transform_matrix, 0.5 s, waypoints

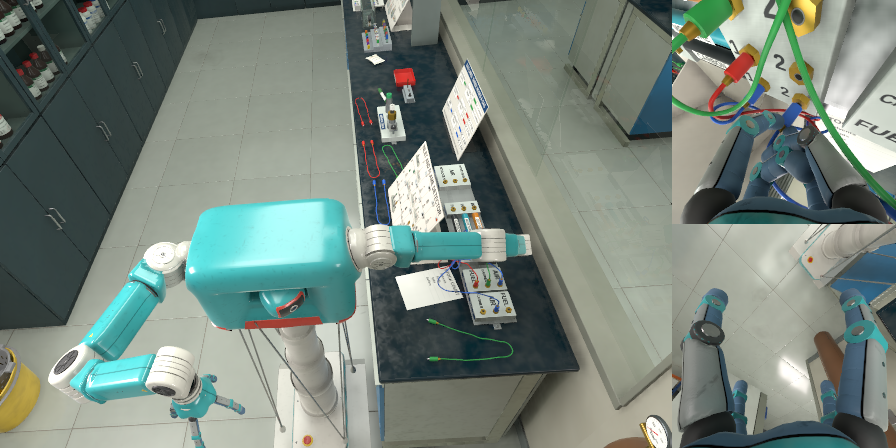R 401 -122 1289, 0 0 -100, 0 100 0, 126, tips 0 -73 123, 72 0 123, 0 72 123, -72 0 123. L -255 642 926, -49 -53 -69, 46 51 -72, 0, tips 0 -17 96, 9 0 123, 0 16 69, -8 0 122. Base. Camera 731 227 2226, -67 -5 -74, 3 100 -8
right matrix: -1.000 0.000 -0.002 0.401 0.000 1.000 0.001 -0.122 0.002 0.001 -1.000 1.289; gripper: 0.126; thumb: 0.000 -0.073 0.123; index: 0.072 0.000 0.123; middle: 0.000 0.072 0.123; ring: -0.072 0.000 0.123
left matrix: -0.740 0.463 -0.488 -0.255 0.673 0.513 -0.533 0.642 0.003 -0.722 -0.691 0.926; gripper: 0.000; thumb: 0.000 -0.017 0.096; index: 0.009 0.000 0.123; middle: 0.000 0.016 0.069; ring: -0.008 0.000 0.122
base: 0.000 0.000 0.000

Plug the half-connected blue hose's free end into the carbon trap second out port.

right matrix: -1.000 0.000 -0.001 0.401 0.000 1.000 0.000 -0.120 0.001 0.000 -1.000 1.290
left matrix: -0.741 0.470 -0.481 -0.252 0.672 0.514 -0.533 0.641 -0.003 -0.717 -0.697 0.915; thumb: 0.000 -0.023 0.085; index: 0.002 0.000 0.121; middle: 0.000 0.018 0.079; ring: -0.002 0.000 0.121
